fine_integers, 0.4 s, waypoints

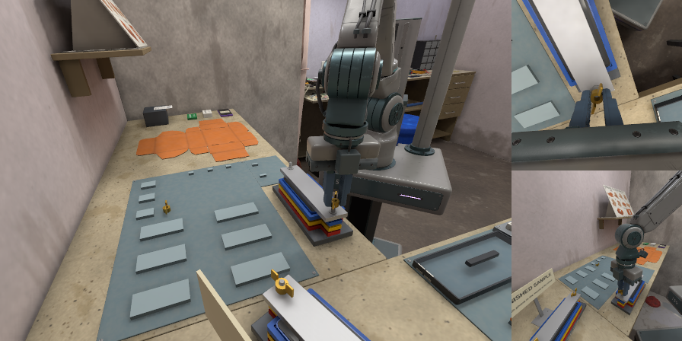R 467 -25 95, 0 0 -100, -48 88 0, 16. Base. Camera 879 37 371, -77 -43 -47, -47 88 -4
46748,-2473,9479,-7770,30430,13,1597,0,0,0

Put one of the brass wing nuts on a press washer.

46756,-2466,8558,-7630,30468,16,0,-2,0,-3
